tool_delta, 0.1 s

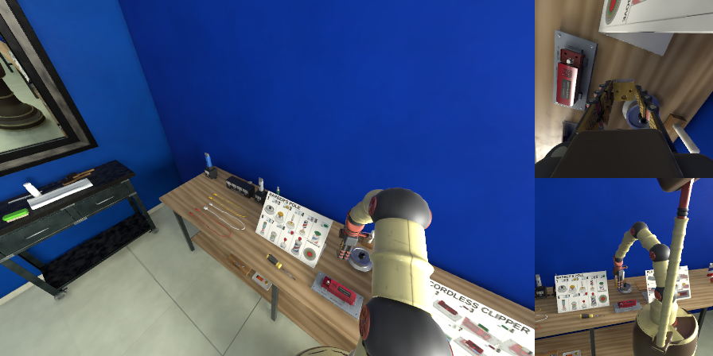R 397 885 545, 0 100 1, 26 -1 97, 43. Base. Camera 1014, 0 59 81, 100 0 0

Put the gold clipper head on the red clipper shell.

R518446477502500516492 B500500500
